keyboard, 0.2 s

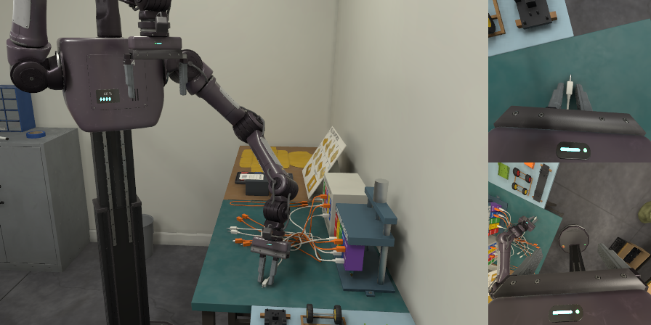R -199 114 935, 0 100 0, -89 0 -45, 110. L 69 690 1050, -16 92 -36, -92 0 39, 23. Base. Camera 706, 0 29 96, 100 0 0

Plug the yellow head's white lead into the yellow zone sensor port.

L> x20
